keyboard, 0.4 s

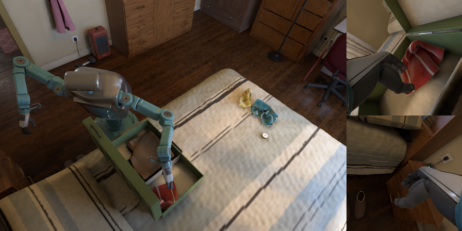R -883 1318 848, 1 100 7, -15 7 -99, 42, tips 15 18 124, 21 75 126, 4 75 125. L 58 1324 500, 2 100 -5, -37 5 93, 47, tips 15 -16 124, 21 -78 126, 4 -78 125. Base. Camera 1409, 6 79 61, 100 -7 0

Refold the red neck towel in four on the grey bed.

L> a1 f9
